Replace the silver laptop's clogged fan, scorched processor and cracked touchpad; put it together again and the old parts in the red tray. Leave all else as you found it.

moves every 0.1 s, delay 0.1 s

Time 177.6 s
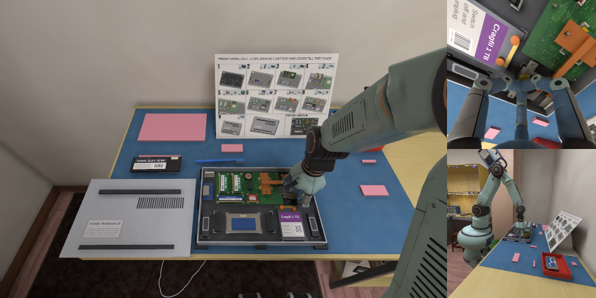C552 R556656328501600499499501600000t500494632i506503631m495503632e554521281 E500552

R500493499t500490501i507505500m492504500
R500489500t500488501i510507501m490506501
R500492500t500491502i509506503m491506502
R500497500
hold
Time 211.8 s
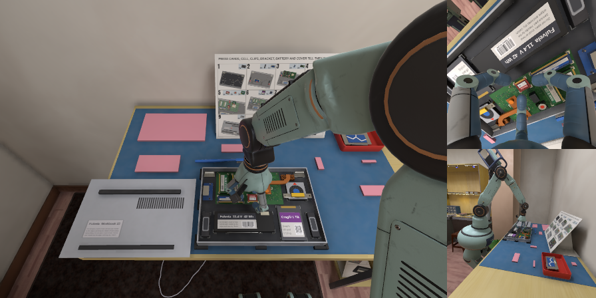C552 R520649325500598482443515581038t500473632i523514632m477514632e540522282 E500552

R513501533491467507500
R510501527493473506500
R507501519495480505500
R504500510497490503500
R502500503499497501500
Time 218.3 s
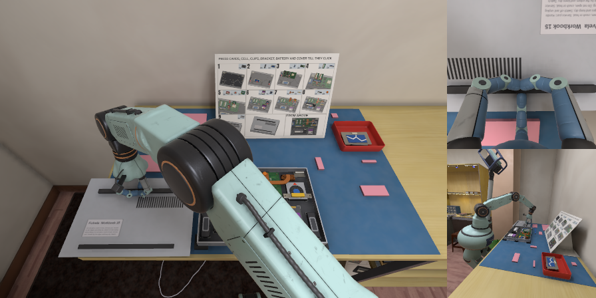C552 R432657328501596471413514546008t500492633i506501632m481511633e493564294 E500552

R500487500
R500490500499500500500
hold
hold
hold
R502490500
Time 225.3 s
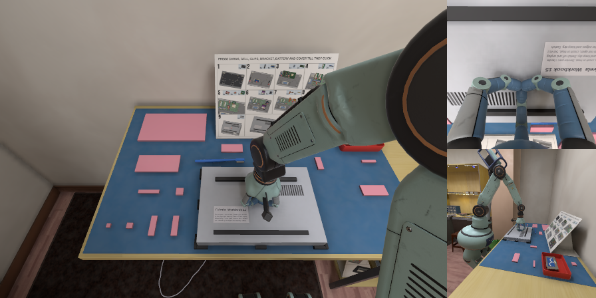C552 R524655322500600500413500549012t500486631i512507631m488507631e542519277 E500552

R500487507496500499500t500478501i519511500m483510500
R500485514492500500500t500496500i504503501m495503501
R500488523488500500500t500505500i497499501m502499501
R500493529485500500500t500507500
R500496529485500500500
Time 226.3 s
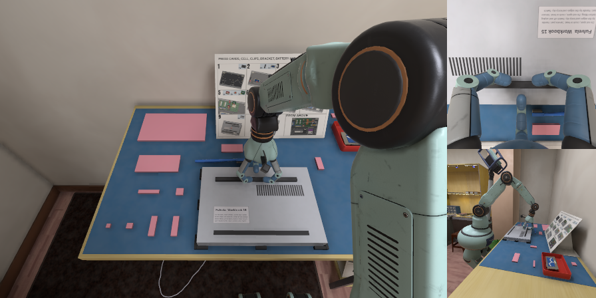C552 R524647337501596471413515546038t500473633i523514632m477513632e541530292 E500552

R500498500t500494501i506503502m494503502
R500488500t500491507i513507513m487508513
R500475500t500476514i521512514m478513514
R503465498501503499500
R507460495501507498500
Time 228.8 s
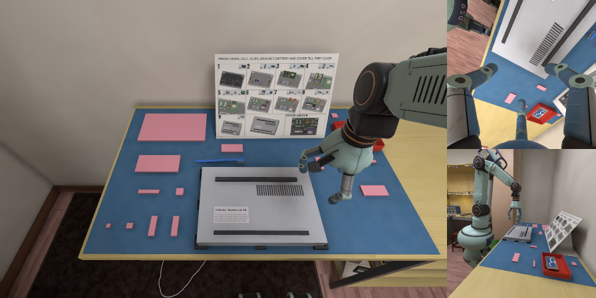C552 R559613318500600500499500600090t500447647i545526647m454527647e552507242 E500552

hold
hold
hold
hold
hold
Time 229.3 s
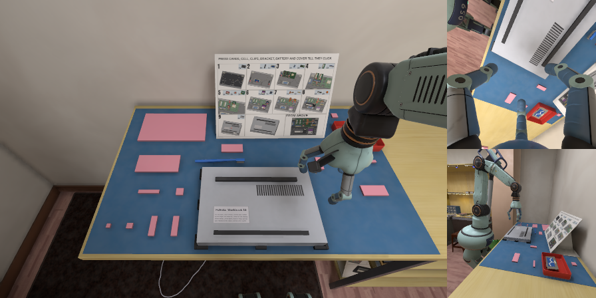C552 R559613318500600500499500600090t500447647i545526647m454527647e552507242 E500552

done
